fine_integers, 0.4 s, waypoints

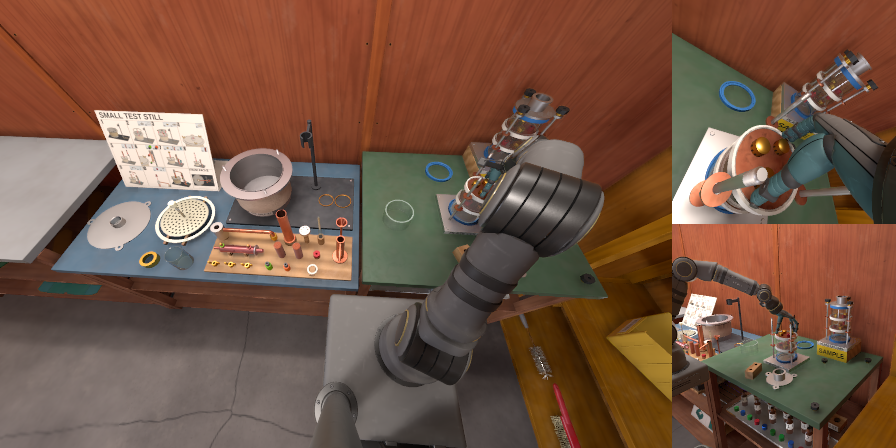R 505 -265 160, -1 3 -100, 88 -48 -3, 79, tips 13 -7 104, 17 83 106, 4 86 105. Base. Camera 9 162 667, 54 3 -84, 6 -100 0
50526,-26518,16021,-26680,-15896,-65,7923,1297,-742,10425,1718,8265,10619,360,8618,10505,0,0,0

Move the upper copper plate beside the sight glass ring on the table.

50526,-26537,15615,-26682,-15908,-62,7955,1291,-739,10426,1741,8690,10455,356,8629,10508,1,3,-1
